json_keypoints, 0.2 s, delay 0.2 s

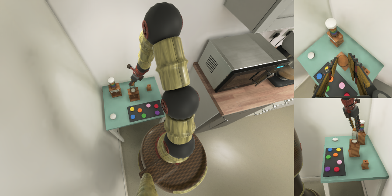R 612 -23 261, 37 22 -91, 51 -86 0, 37. Camera 36 159 1083, 41 -23 -88, -49 -87 0
{"arm": {"points": [568.4, -49.3, 369.8, 597.6, 1.2, 261.0, 627.0, -47.9, 261.2]}}

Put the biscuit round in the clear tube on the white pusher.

{"arm": {"points": [568.5, -49.3, 365.3, 597.9, 0.5, 256.5, 626.6, -47.4, 256.7]}}
